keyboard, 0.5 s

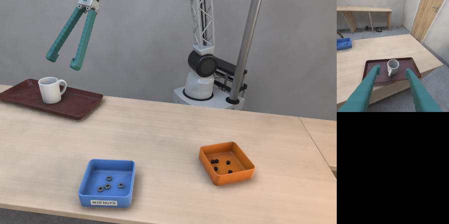R -440 439 1057, -33 76 -56, -86 0 51, 130. Camera 602, 4 54 84, 100 -7 0

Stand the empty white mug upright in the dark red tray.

esc
